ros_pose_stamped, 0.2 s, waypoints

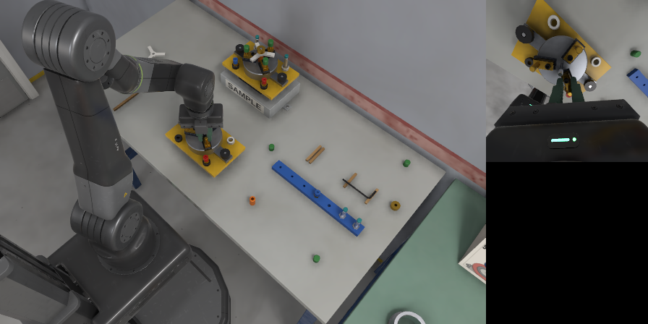R 401 56 113, -1 0 -100, 70 -71 -1, 14. Base. Camera 34 -464 1068, 35 35 -87, 69 -72 -1
pose: {position: {x: 0.4008, y: 0.0565, z: 0.1126}, orientation: {x: -0.925, y: -0.379, z: 0.003, w: 0.002}}
gripper: {position: 0.0143}
base: {forward: 0.0000, left: 0.0000, turn_left: 0.000}

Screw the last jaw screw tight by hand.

pose: {position: {x: 0.4005, y: 0.0513, z: 0.1125}, orientation: {x: -0.869, y: -0.495, z: 0.000, w: 0.002}}
base: {forward: 0.0000, left: -0.0001, turn_left: 0.000}
